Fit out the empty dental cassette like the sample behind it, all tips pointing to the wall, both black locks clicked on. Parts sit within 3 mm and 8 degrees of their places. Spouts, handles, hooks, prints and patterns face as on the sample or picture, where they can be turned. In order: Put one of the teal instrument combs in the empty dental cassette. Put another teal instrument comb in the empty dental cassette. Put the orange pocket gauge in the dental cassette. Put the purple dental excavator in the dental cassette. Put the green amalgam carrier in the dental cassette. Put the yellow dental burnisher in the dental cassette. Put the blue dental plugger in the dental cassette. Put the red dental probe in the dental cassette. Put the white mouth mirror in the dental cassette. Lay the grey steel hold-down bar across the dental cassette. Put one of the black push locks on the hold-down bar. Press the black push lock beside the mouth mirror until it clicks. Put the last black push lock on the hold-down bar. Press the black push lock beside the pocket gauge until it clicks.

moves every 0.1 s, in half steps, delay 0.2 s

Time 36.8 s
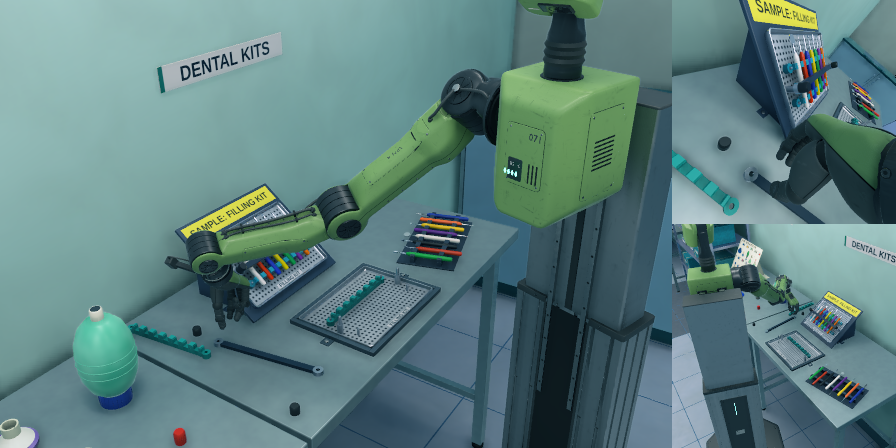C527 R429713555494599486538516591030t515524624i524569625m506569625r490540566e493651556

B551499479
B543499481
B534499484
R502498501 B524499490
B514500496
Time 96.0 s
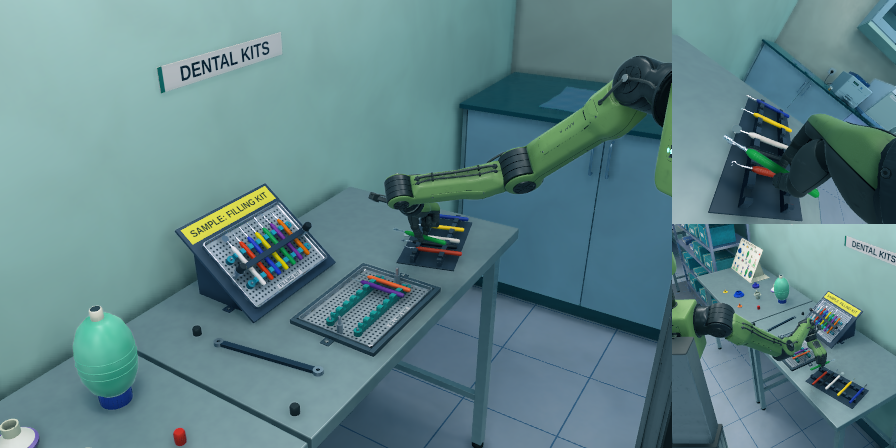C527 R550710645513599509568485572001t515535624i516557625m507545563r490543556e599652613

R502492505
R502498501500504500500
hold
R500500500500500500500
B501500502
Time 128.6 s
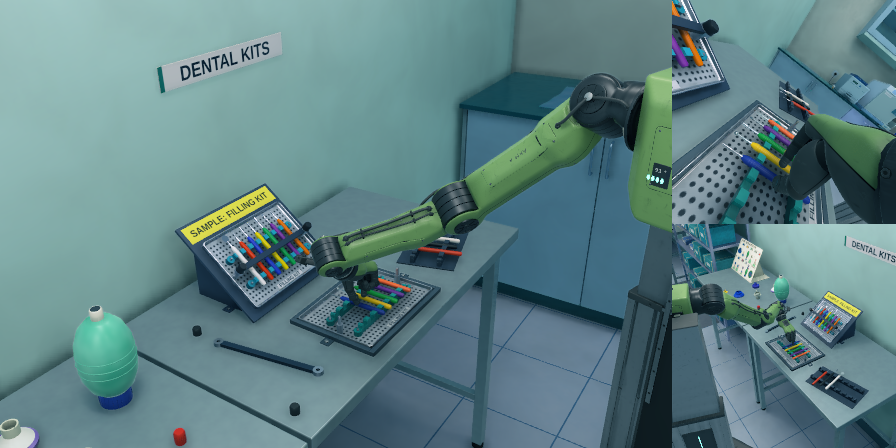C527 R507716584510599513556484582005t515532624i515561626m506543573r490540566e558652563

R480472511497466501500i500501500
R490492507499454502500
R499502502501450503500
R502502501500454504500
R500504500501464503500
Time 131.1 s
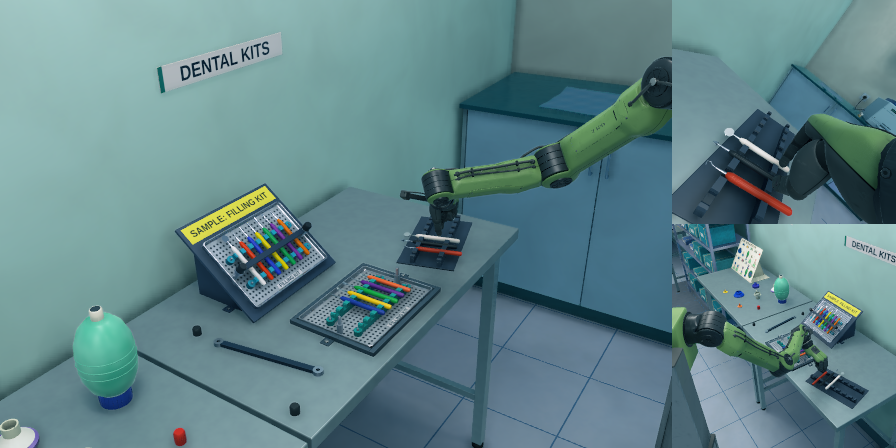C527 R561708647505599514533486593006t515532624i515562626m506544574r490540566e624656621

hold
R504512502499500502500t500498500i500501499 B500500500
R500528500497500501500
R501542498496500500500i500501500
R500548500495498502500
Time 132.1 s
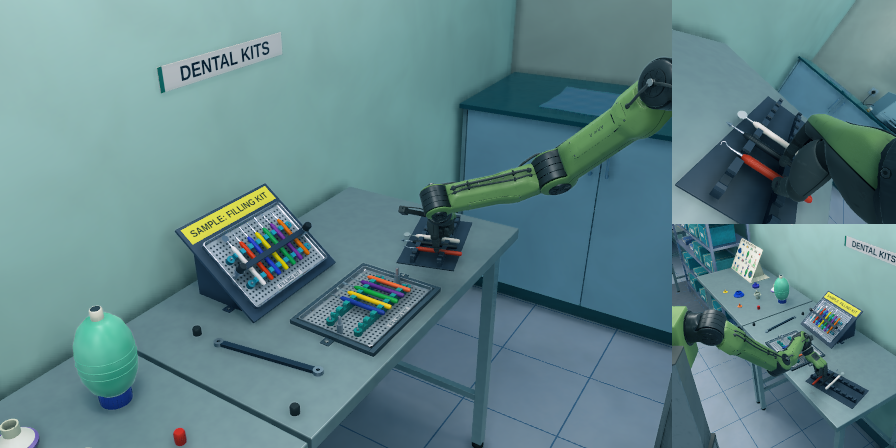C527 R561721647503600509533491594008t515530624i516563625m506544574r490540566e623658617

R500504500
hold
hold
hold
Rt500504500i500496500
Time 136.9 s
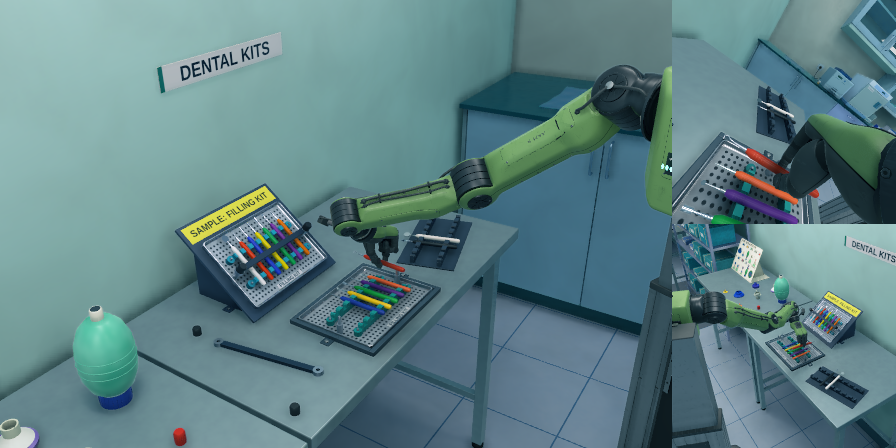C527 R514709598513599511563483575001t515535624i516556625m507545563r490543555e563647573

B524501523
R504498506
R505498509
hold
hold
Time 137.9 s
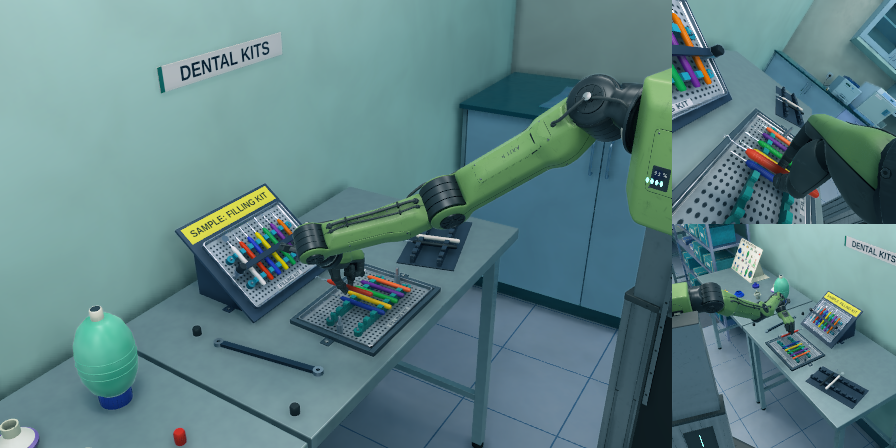C527 R500708580512599512558483580001t515535624i516556625m507545563r490543555e551647558

hold
R503514495502500501500
R510530492501500503500
R516544490500500504500
R514548489500500504500
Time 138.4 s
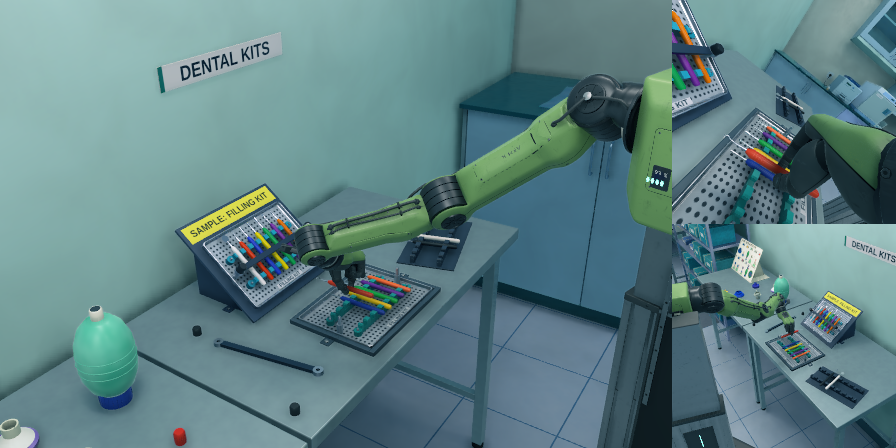C527 R501711579511599512558483580001t515535624i516556625m507545563r490543555e552648558

R510546493499498506500
R503538497497498505500
R500528500497500503500
R500518500
R500510500
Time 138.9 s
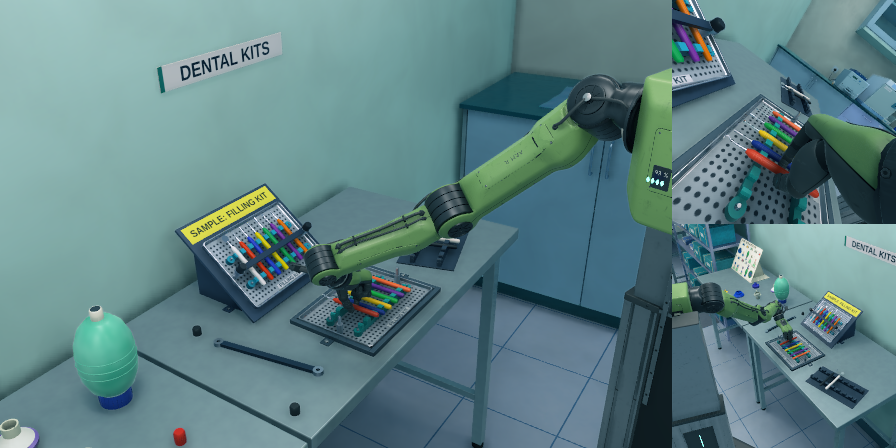C527 R503722578507599511558487580001t515535624i516556625m507545563r490543555e554651555

hold
R499500497500500500500
hold
R500500500t502508498i501492498
Rt500503499i500497499
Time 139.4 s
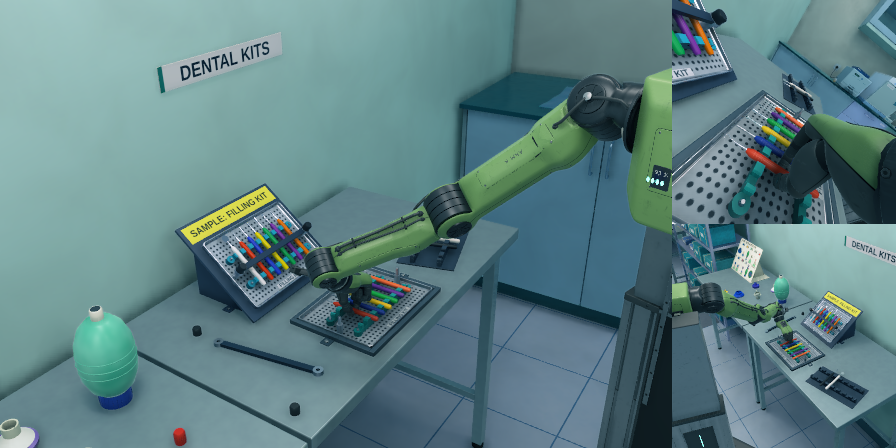C527 R503724578507599511558487581001t515535624i516556625m507545563r490543555e553651554

R500498500t500499500i500501500
Rt500498500i500502500
R500496500t500498500
R500494500
R501494498
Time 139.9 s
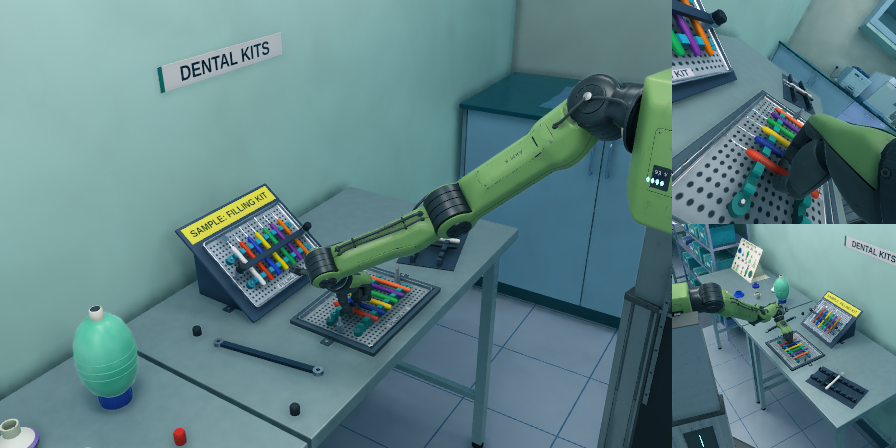C527 R503723578507599511558487581005t515532624i516559626m507545563r490543555e553651554

R501496498t500501500i499503500m500499503r500499503
R501496498m500498504r500497506
R500498500500500500500t500500501m500499507r500498508
R500498500r500498506
Rr500500504
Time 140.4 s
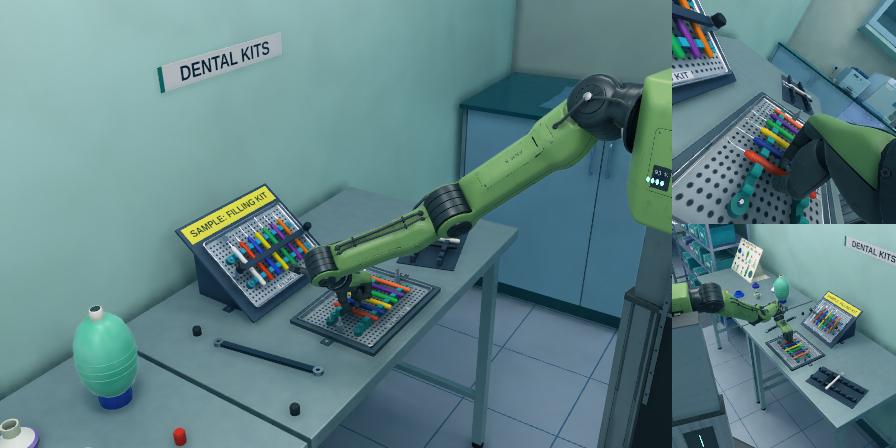C527 R503722578507599511558487580005t515532624i515561626m507543567r490541561e554651555

Rm500500502r500500503
Rm500500502
hold
Rm499500502
R502500501m499500502
hold
Rm500500501
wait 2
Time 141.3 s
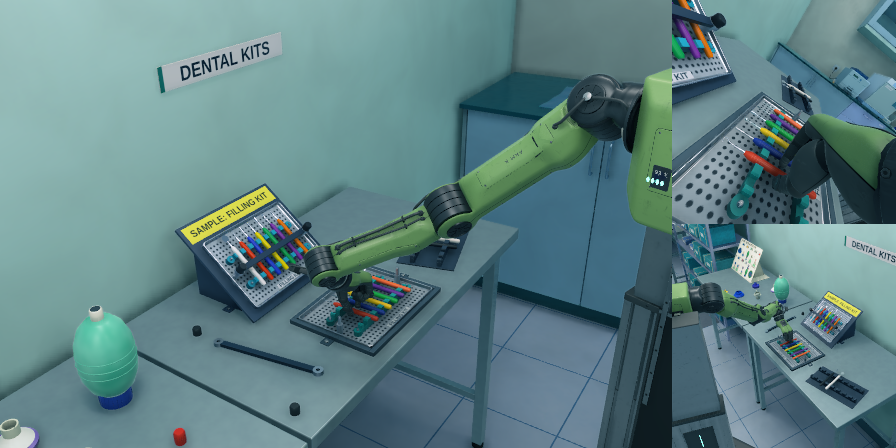C527 R503722578507599511558487580006t515532625i515562626m506543574r490540566e554651555

R500488500503500499500
R500474500503500497500
R496456500
R488444503502498496500
R473446521496490498500
R462456540494478499500
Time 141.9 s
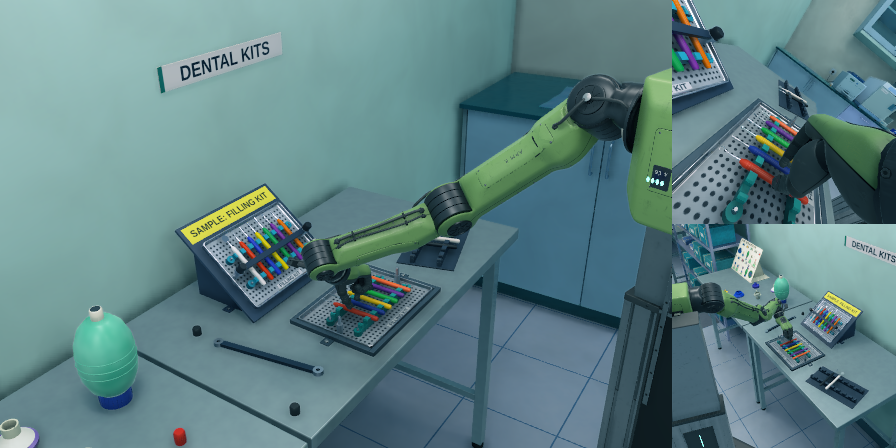C527 R502714578509599513557484580006t515532625i515562626m506543574r490540566e554650557

R463480551495464502500
R469504554497452501500
R475514550501448503500
R477514545504452502500
R483514532502462501500
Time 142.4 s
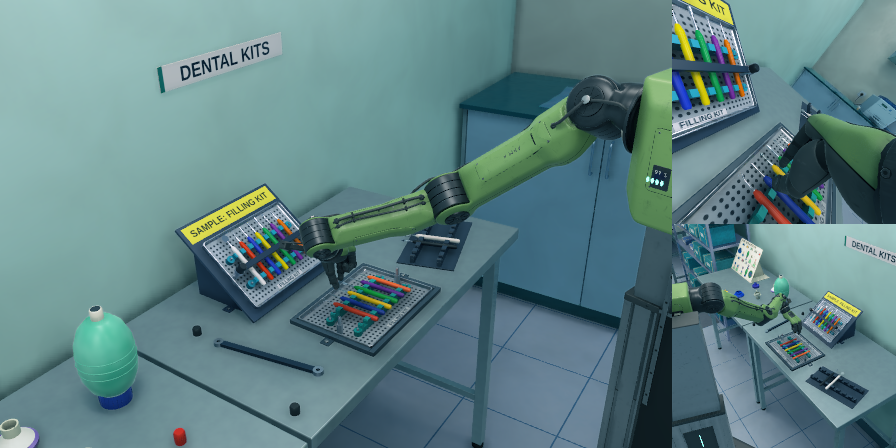C527 R493710590505599512527487595006t515532625i515562626m506543574r490540566e556649568

R487512523502472501500
R492506512502484501500
hold
R500500500
hold
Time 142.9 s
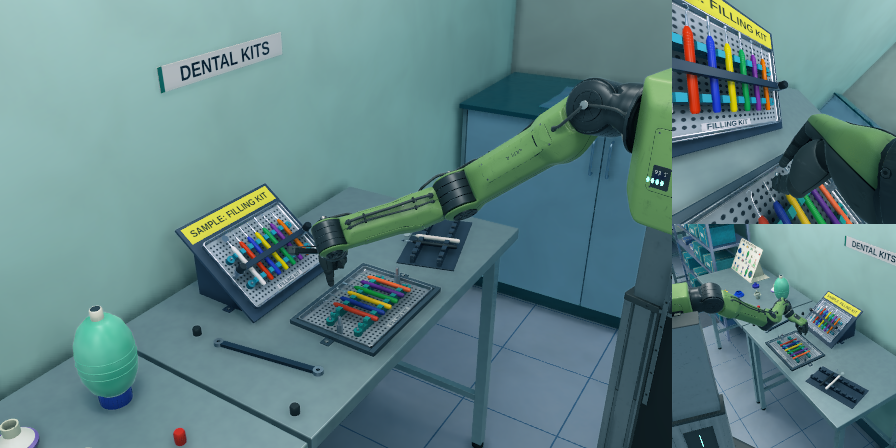C527 R490712596501599515506485599006t515532625i515562626m506543574r490540566e560650573

B499500499
B492500494
B480500485
B465501476
R507496508 B453501471
R508496506 B444501465
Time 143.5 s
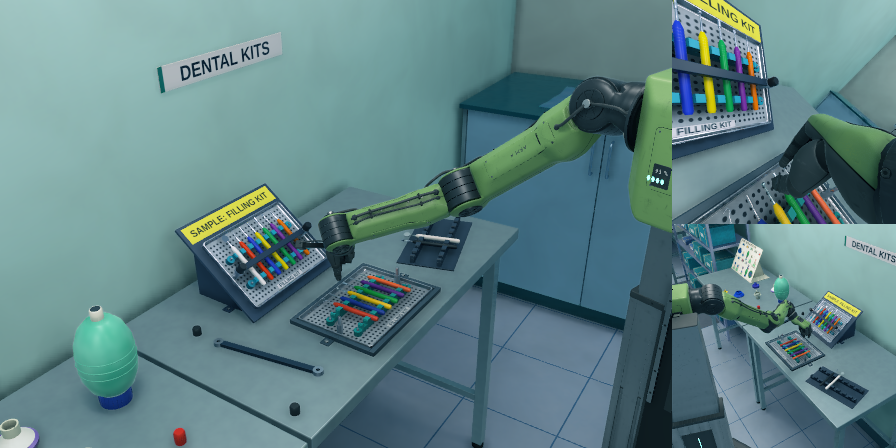C527 R500713609503599515511485598006t515532625i515562626m506543574r490540566e569651583

B440501460
B439501457
B443501458
B450501463
B460500470
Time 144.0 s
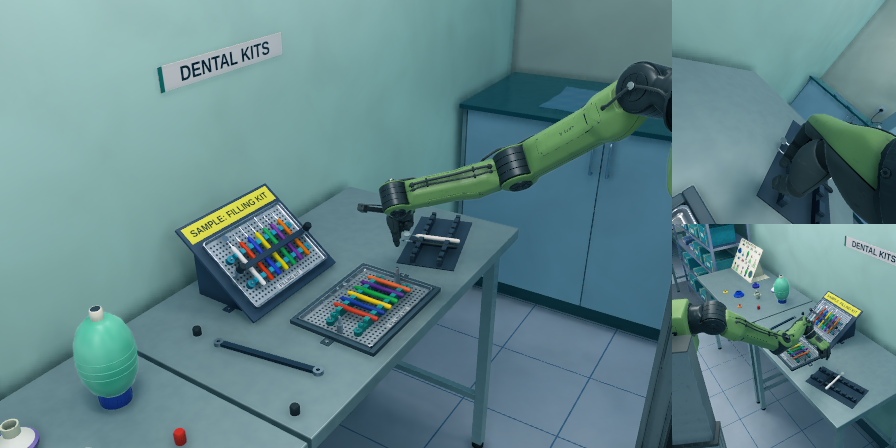C527 R542712651504599514526485595006t515532625i515562626m506543574r490540566e606650613

B473500480
B489499491
R492502494
hold
hold
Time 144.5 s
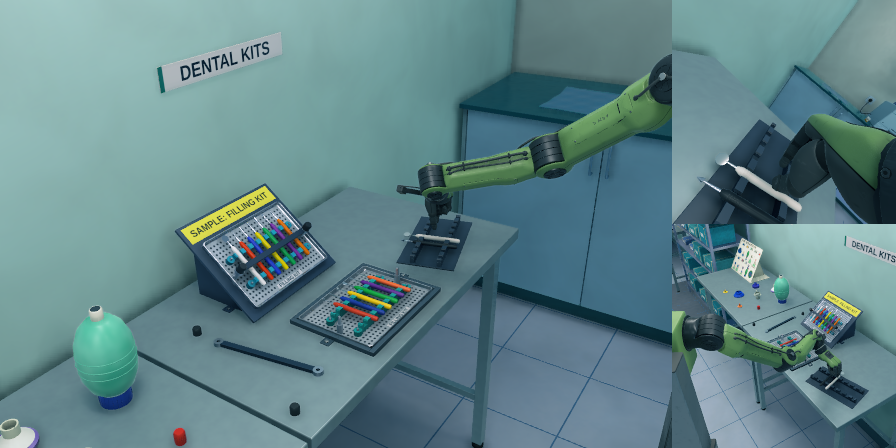C527 R560712664505599514532486594006t515532625i515562626m506543574r490540566e621650623

hold
hold
R503498499
hold
hold
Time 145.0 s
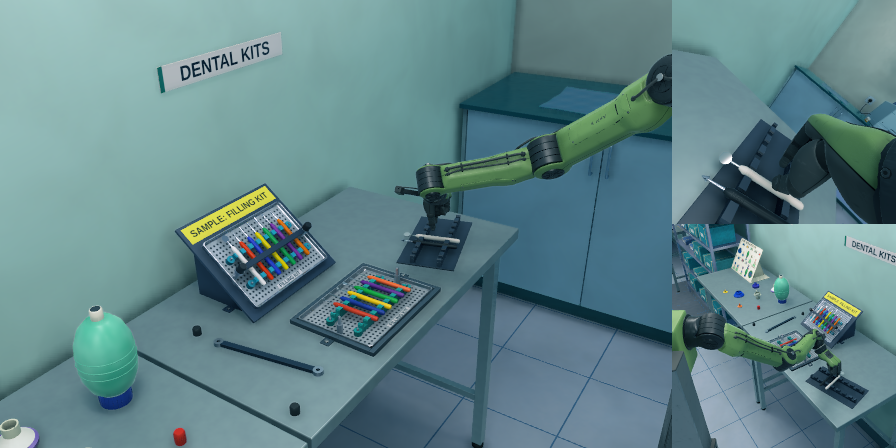C527 R560712665505599514532485593006t515532625i515562626m506543574r490540566e621651624

hold
hold
R502516501497500501500t500498500i500502500 B500500500
R503532503497500503500
R501542503495500502500
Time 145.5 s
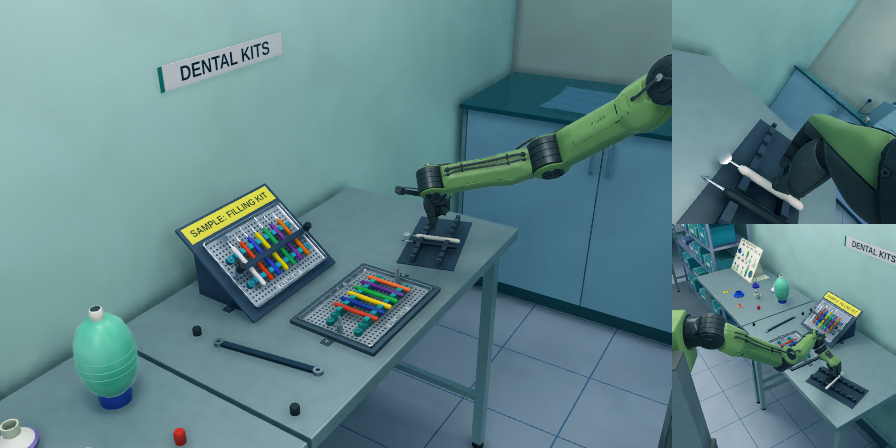C527 R561713665505599513533486593006t515532625i515562626m506543574r490540566e621651623

R501542503494500504500
R502534501494500504500
R500524500
R501512498497500501500
hold
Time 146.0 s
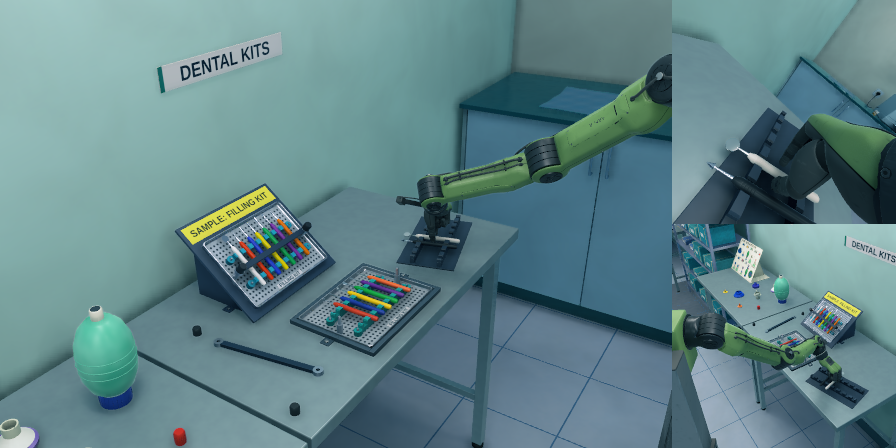C527 R561723665503600509533491594008t515530625i515563626m506544574r490540566e619651620

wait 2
Rt500507500i500494500
hold
Rt500507500i500493500
Ri501496499
Rt501506498i501494498r500500499
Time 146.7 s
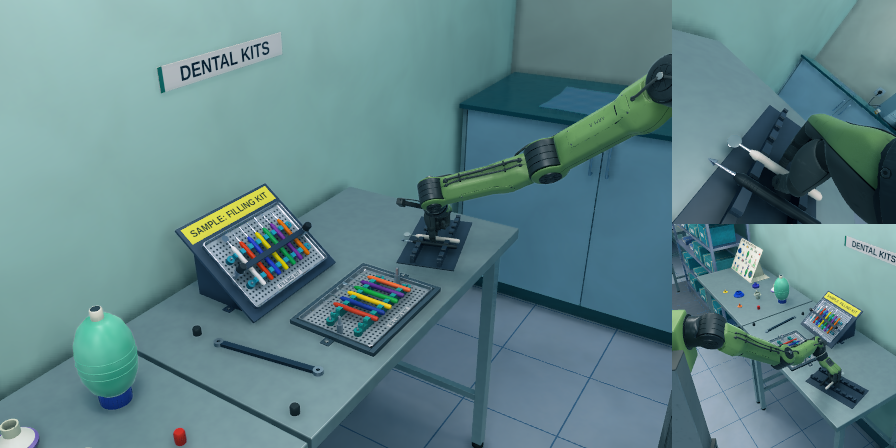C527 R561724665503600508533491594002t515535625i516559626m506543574r490540566e619652620

R500500500t501511496i502490496m500500497r500500497
Rt502514495i502488496
Rt501513495i502488496m500500497r500500497
Rm500500497r500500497
Rt501512496m500500497
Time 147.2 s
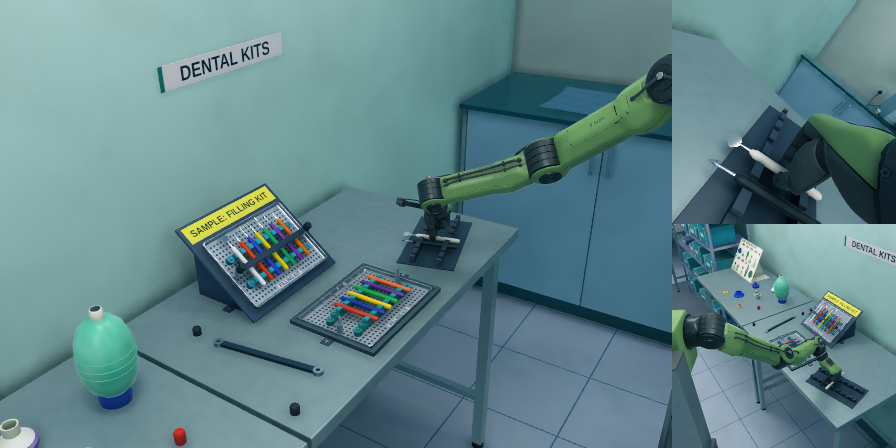C527 R561724665503600508533491594000t515536625i516558626m506544572r490540563e619651620

Rm500500497r500500497
hold
Rm500500497r500501497
R500492500
R500482500503500499500
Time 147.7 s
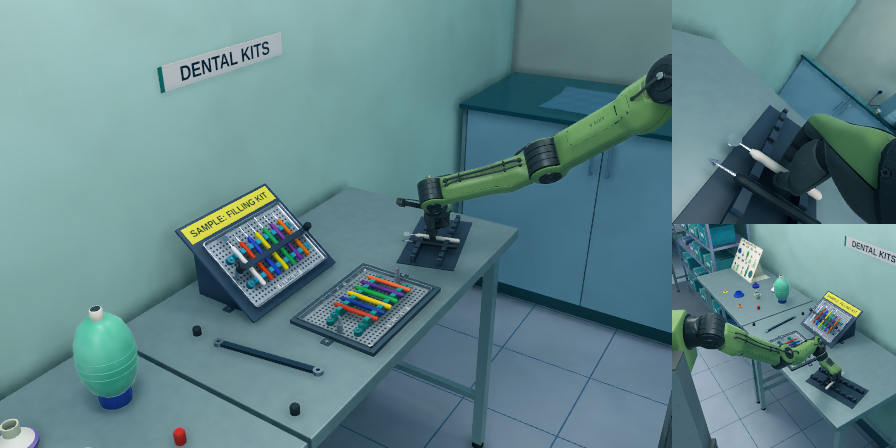C527 R561724665503600508533491594000t515536624i516558626m506544567r490541559e619651620

R498466495505502498500m500500497r500501498
R497452483505506498500
R492450459502516501500
R487458428497528503500m500501499r500501499
R484470405492534503500
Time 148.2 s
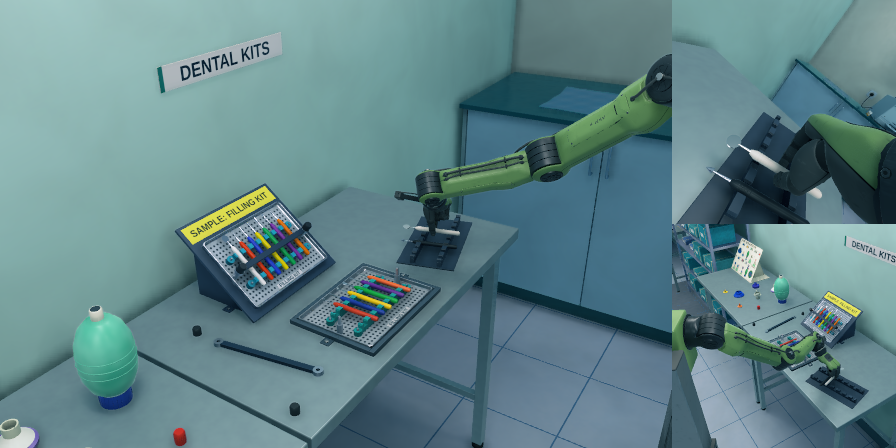C527 R560714661504599511538488592000t515536624i516558626m506544564r490542556e620651621

R482480395489536504500
R482486395491532505500
R483490398492528503500
R485496412492522503500
R488500431495516502500
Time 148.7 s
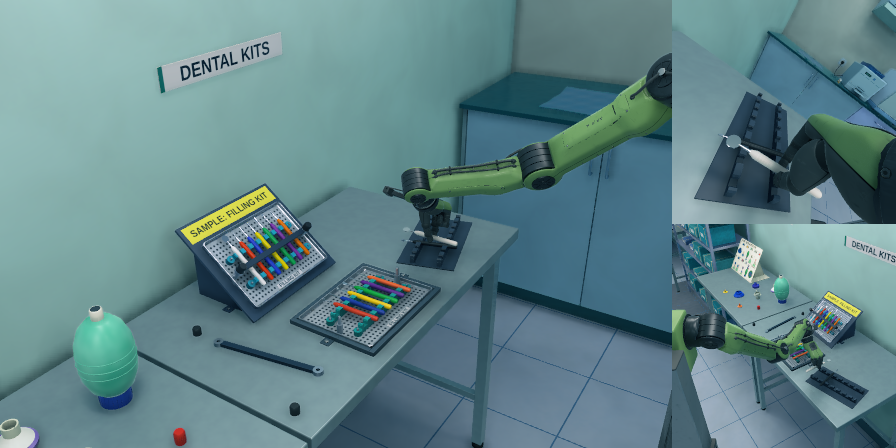C527 R555709635502600503563496577000t515536624i516558626m506545563r490543555e611651609

R491500456496510500500
R496500480
hold
hold
hold
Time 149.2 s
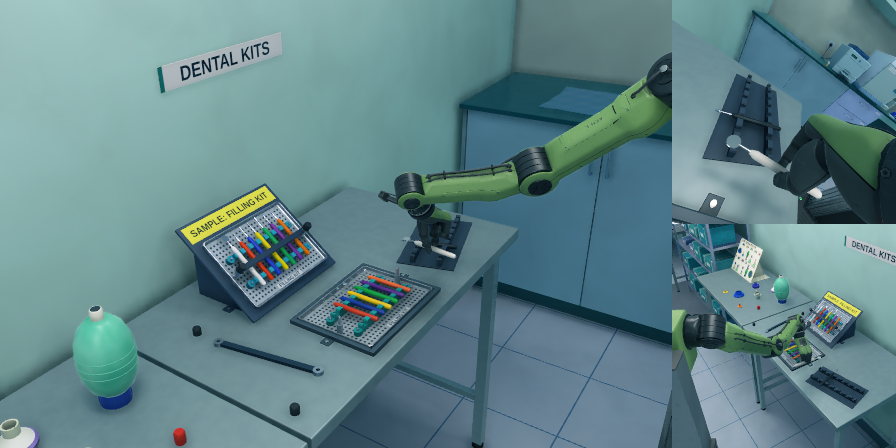C527 R554709624502600499570499572000t515536624i516558626m506545563r490543555e608651603

B503500501
B513500505
B526500511
B540501517
B550501522
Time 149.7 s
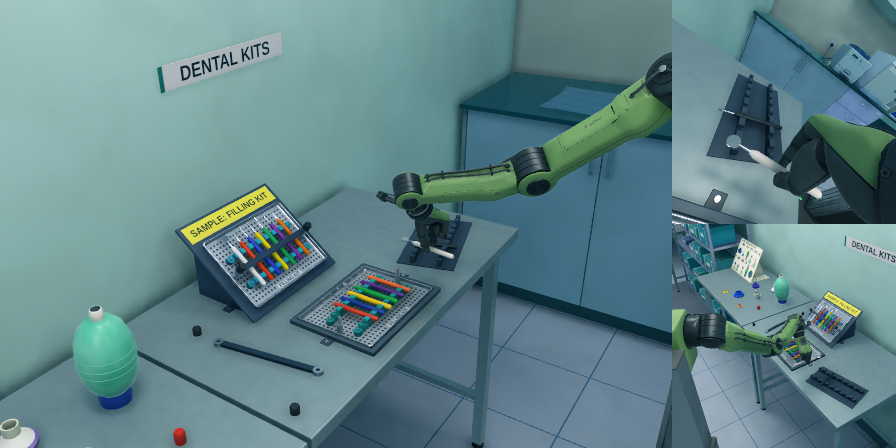C527 R549709621501600499569500573000t515536624i516558626m506545563r490543555e602651599

R494502493 B558501524
B563502525
B563502526
B560502524
B554501521
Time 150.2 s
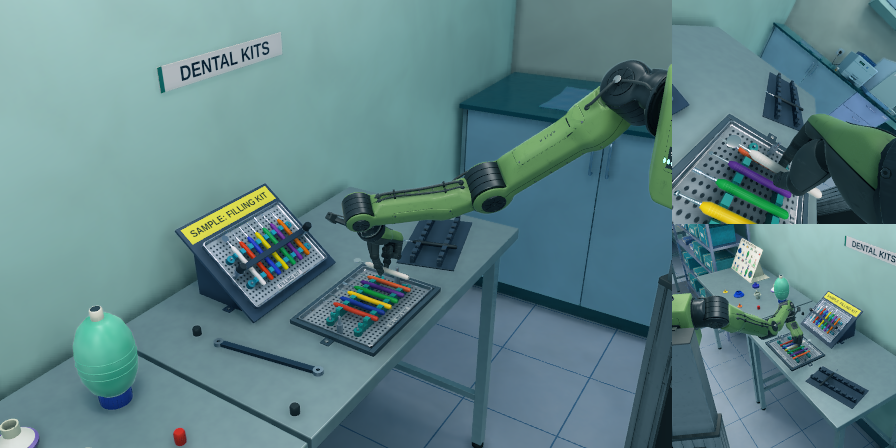C527 R514709593502600499562499579000t515536624i516558626m506545563r490543555e571651577

Rt503512496 B546501518
R505498504 B534501513
B521500508
hold
R505496504499500502500
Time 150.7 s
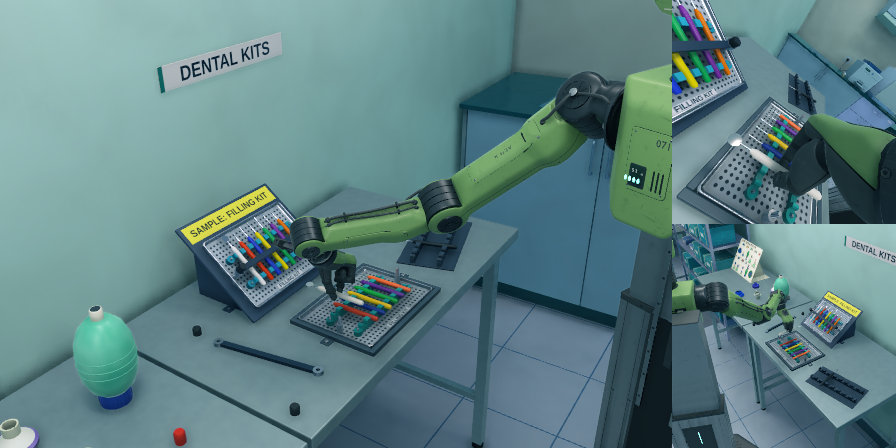C527 R492710573502600500557499582000t516536624i516558626m506545563r490543555e550651560

hold
hold
hold
hold
hold
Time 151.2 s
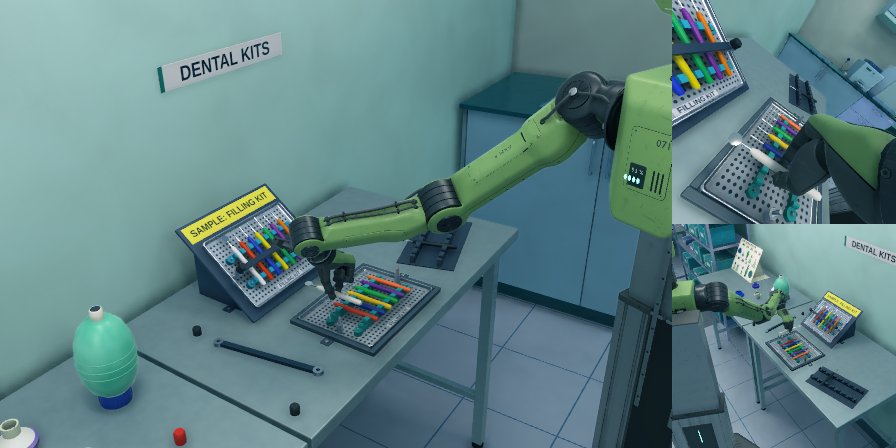C527 R493709573502600500557499582000t516536624i516558626m506545563r490543555e550651561

hold
R511512501
R519528498503498499500
R524540496
R526544496501498498500
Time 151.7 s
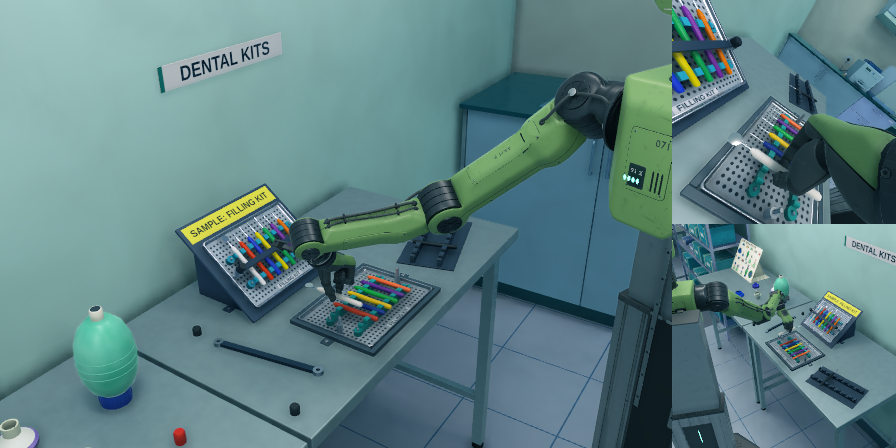C527 R494712573502600501557498582000t516536624i516558626m506545563r490543555e551653561

R519544498t501511496
R509538500497498501500
R501528498
R500520500
R500512500
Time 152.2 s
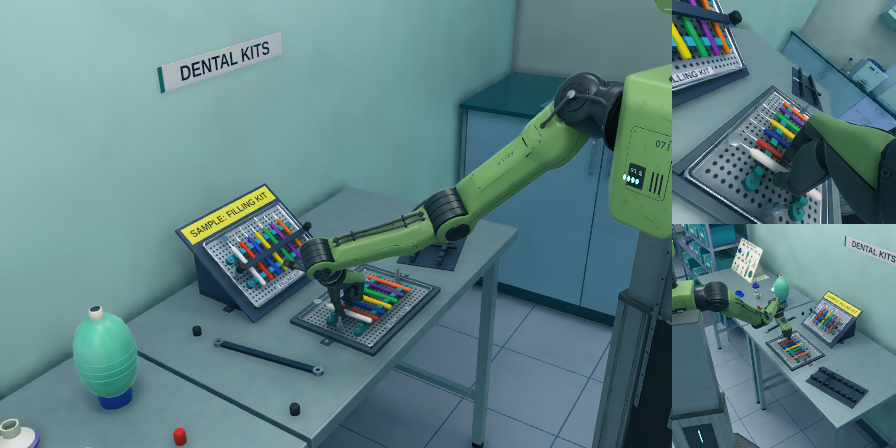C527 R498722573503600500555498583000t516536624i516558626m506545563r490543555e554656559

hold
hold
hold
Rt501506499i501494498
Rt501500500i500499500
Rt500499500i500502500
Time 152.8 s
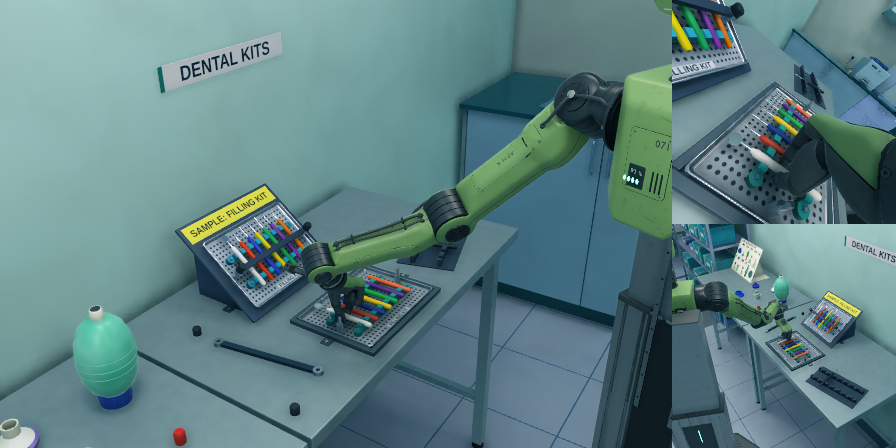C527 R498724573502600500555499583000t516536624i516557626m506545563r490543555e554656559

Rt500498500i500503500
Rt500497500i500503500
hold
Rt500499500i499502500m500500502r500499503
hold
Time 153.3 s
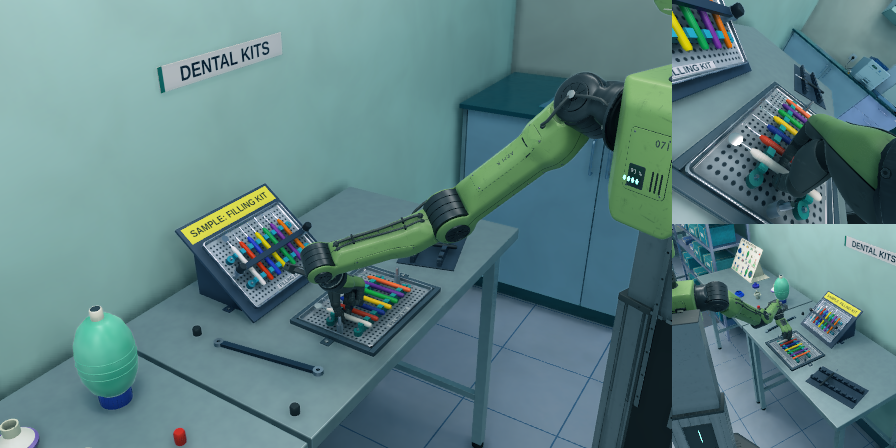C527 R498724573502600500555499583005t516532625i516561626m506545563r490543555e554656559

hold
Rm500500502
Ri500502500m500499501
Rm500499501
R500498500
R500486500i499503500
R497472501503500499500
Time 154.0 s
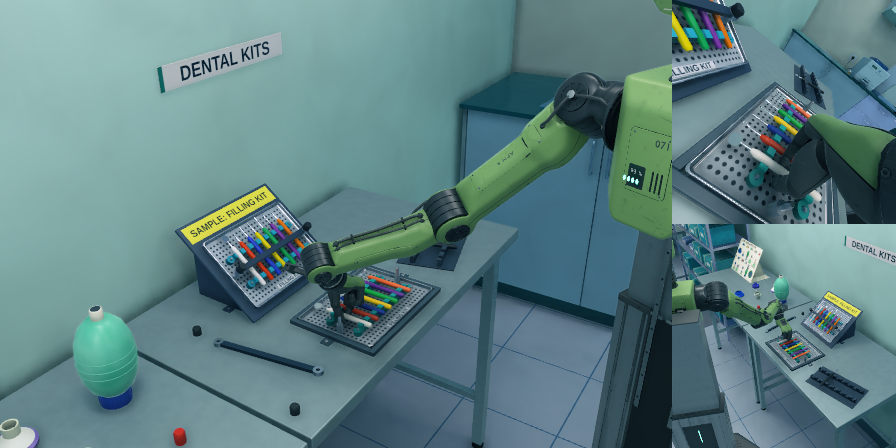C527 R498724573502600500555499583006t516532625i516561625m506544566r490542558e554656559

R493454501i499500500m500500502r500499502
R487440500i500499500m500501503r500499505
R475440506499500497500i500498500m500501504r500499505
R469450510495502496500m500501504r500499505
R477470507m500500502
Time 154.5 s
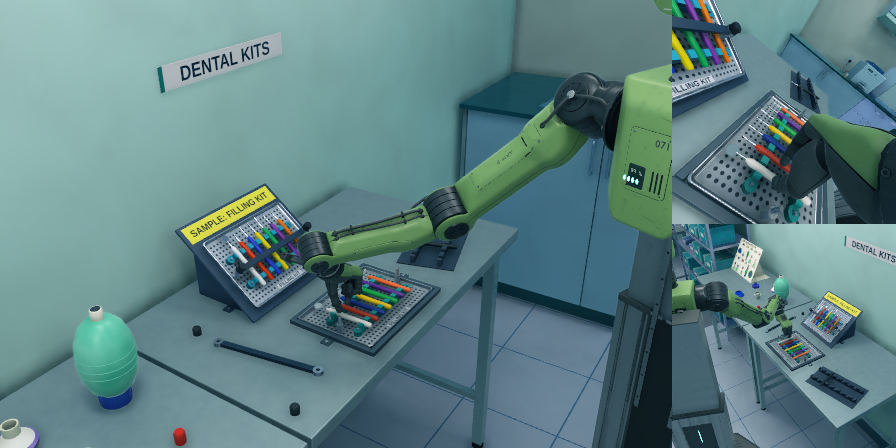C527 R496713573503600501555498583007t516532625i515563626m507544568r490541562e552653561

R492490503498500499500m500500502
Rm500500502r500500501
hold
hold
Rt499495501i499506501m500499501
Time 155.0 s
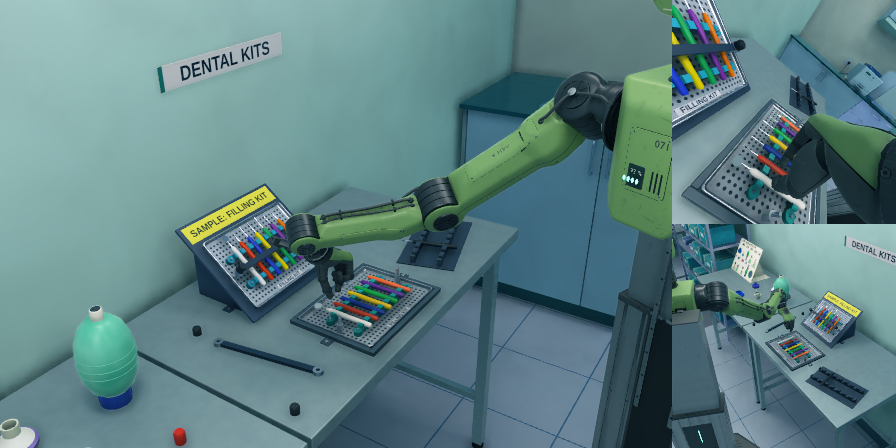C527 R492708574504600499556499583006t516532625i515562625m507545572r490540566e549650561

Rt499482502i499521502
Rt499468501i498534500
Rt501466499i500535497m500500501
Rt500472496i501524496
hold
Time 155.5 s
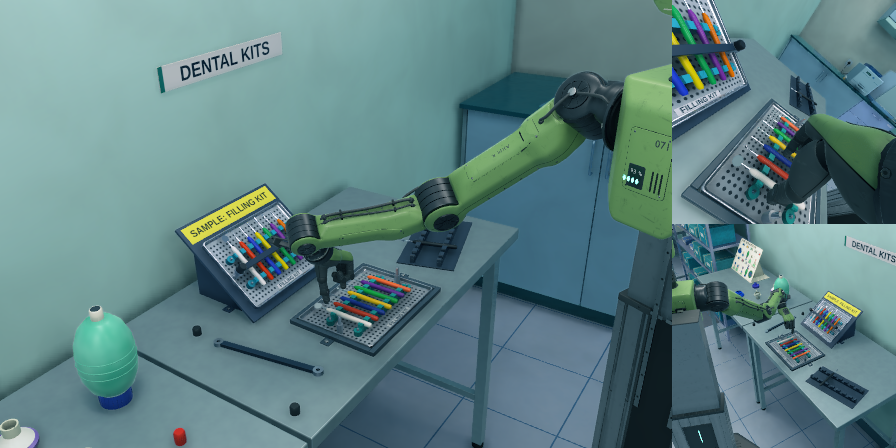C527 R492708574504600499556499583051t515503626i514594626m507544574r490540566e549650561

Rt500493498
hold
hold
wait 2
B505500500
B516500499
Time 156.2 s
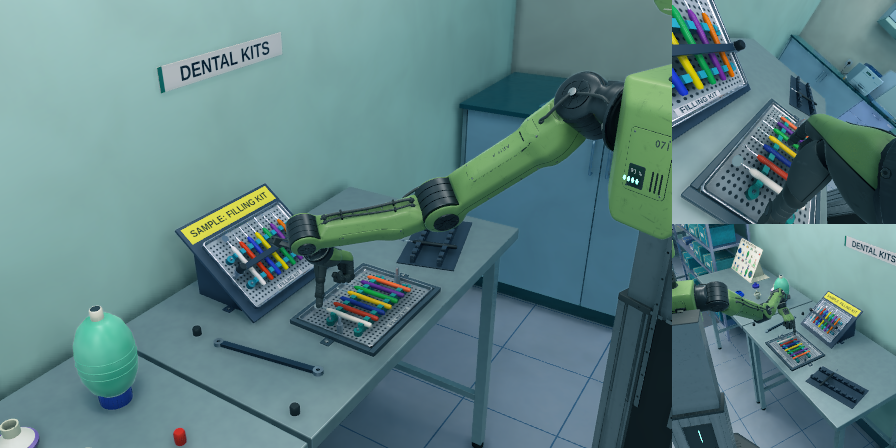C527 R492708574504600499556499583072t515488623i515606624m507544574r490540566e549650561

B530500499
B543500501
B553500501
B560500501
B563500500
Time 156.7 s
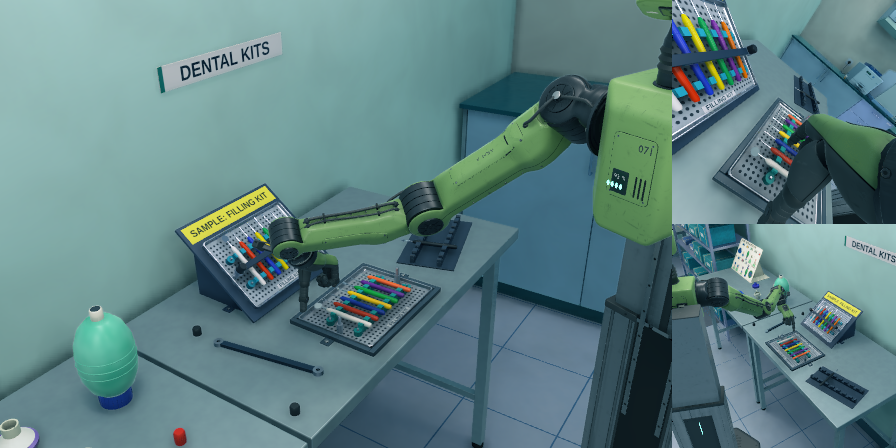C527 R478708566504600499556499583072t515488623i515606624m507544574r490540566e535650552

B563500499
R500498500 B560500498
B554500498
B544500499
B532500499
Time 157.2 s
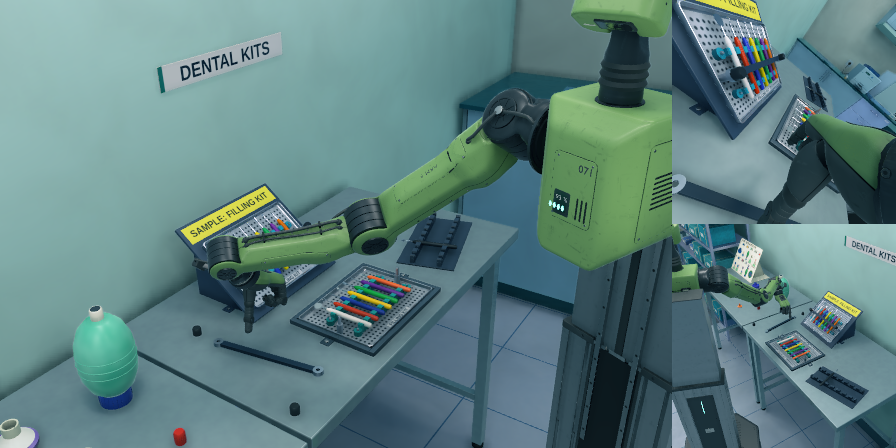C527 R451708549504600499557499582072t515488623i515606624m507544574r490540566e508650536

B519500499
hold
R505498503
hold
hold
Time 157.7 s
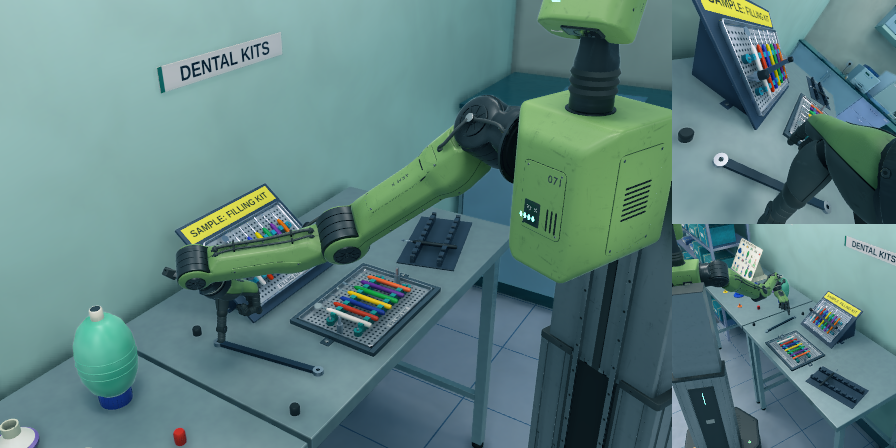C527 R443708545504600499557499582072t515488623i515606624m507544574r490540566e500650531

hold
hold
hold
hold
hold
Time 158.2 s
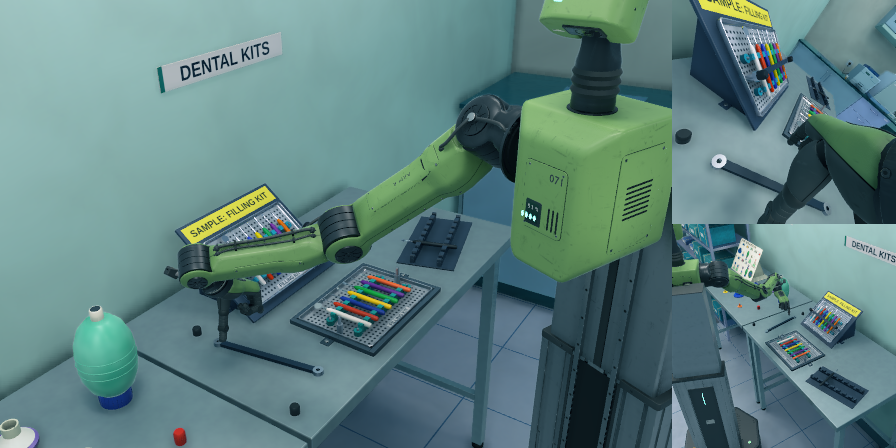C527 R444708545504600499557499582072t515488623i515606624m507544574r490540566e500650531

hold
R503504499500496500500t500509501i500490502
R505510498502492501500t500516501i500483500
R512516497501488503500t500515499i500484497
R518516495502486505500t500511494i500488490
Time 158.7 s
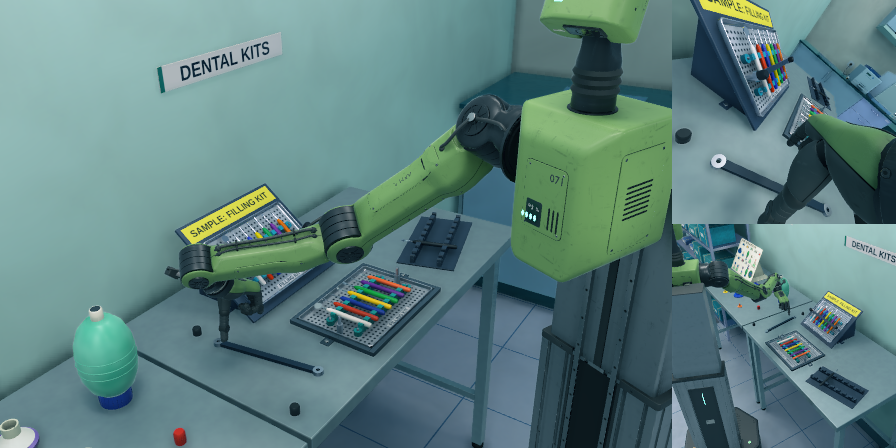C527 R444709545504600499554499584059t515496624i515596625m507544574r490540566e501651532

R526520492504482506500t500511488i501488484
R534524489504482506500t500511485i501489487
R535526490504486506500t501511488i501490493
R531522490502492505500t501512493i501491498
R519514493501496503500t501508497i501494499
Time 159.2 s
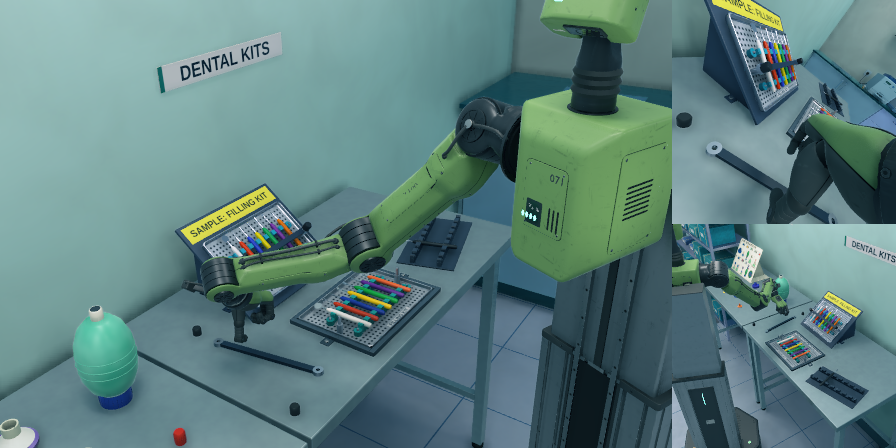C527 R451715544499600502542499591029t516516609i516575608m507544574r490540566e512660537

Rt501504499i501494499
hold
Ri500498500
Rt500502500
Rt500503500
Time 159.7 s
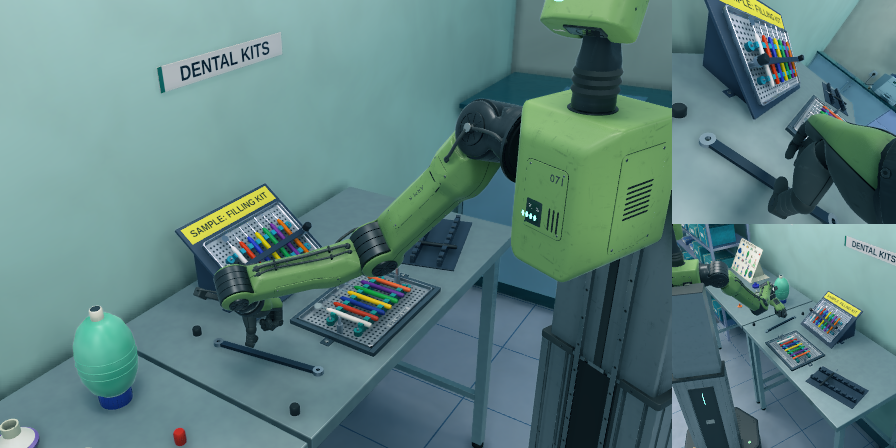C527 R453716543497600502540499591017t517523606i517567607m507544574r490540566e515662538

Rt499500500i500499500
R504508500t500502499i501497499m500500498r500500499
R510522498499502497500t500500499i500499500m499500500r500500501
R515538496498504495500t500503499i500498499m500500499r500500499
R517548497497506497500t500501501i499502501m500500501r500500501
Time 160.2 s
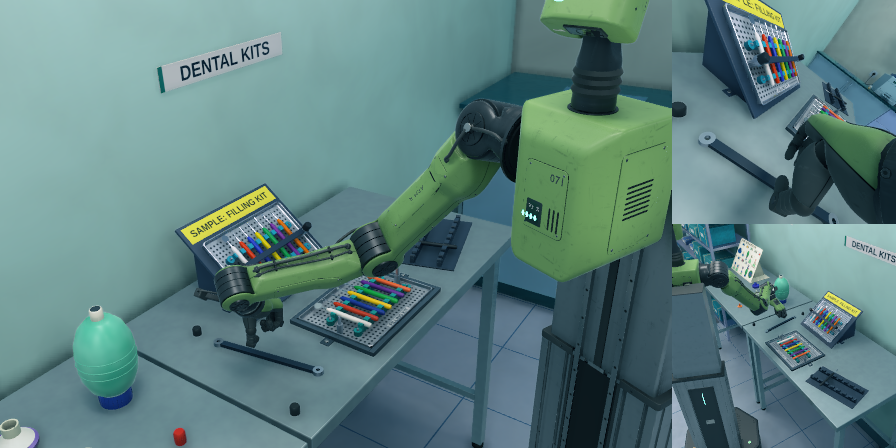C527 R454719543498600502541499591013t517526606i518565607m506544573r490540565e516662537

R512548497
R507544499497502501500
R502534501497500501500
R500524500
R498514499
